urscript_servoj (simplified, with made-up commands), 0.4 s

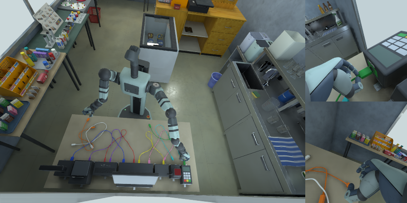R joints 146 -10 5 129 35 0 104, 456 -304 134, 42 0 -91, 0 -100 0, 22, tips 13 15 90, 13 63 92, 5 37 62, -8 34 55. L joints 103 43 16 45 40 -10 46, 548 661 37, 44 4 -90, 29 -95 10, 0, tips 12 -30 91, 16 -44 92, 6 -38 52, -8 -36 47. Torso joints 689. Base. Camera 900 301 1336, -56 -6 -83, -27 96 12
right: servoj([2.5497, -0.1694, 0.0827, 2.2576, 0.6148, 0.0062, 1.8114])
right: rq_move(184)
right: set_thumb([0.013, 0.015, 0.090])
right: set_index([0.013, 0.063, 0.092])
right: set_middle([0.005, 0.037, 0.062])
right: set_ring([-0.008, 0.034, 0.055])
left: servoj([1.7908, 0.7544, 0.2760, 0.7782, 0.7049, -0.1711, 0.7952])
left: rq_move(255)
left: set_thumb([0.012, -0.030, 0.091])
left: set_index([0.016, -0.044, 0.092])
left: set_middle([0.006, -0.038, 0.052])
left: set_ring([-0.008, -0.036, 0.047])
set_torso([0.689])
set_base([0.000, 0.000, 0.0000])

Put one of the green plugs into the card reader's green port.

right: servoj([2.5443, -0.1704, 0.0826, 2.2490, 0.6151, 0.0014, 1.8090])
right: rq_move(183)
right: set_ring([-0.008, 0.034, 0.054])
left: servoj([1.7174, 0.7000, 0.2804, 0.6505, 0.6926, -0.2525, 0.8017])
left: set_thumb([0.016, -0.045, 0.083])
left: set_index([0.019, -0.030, 0.082])
set_base([0.000, 0.000, 0.0002])
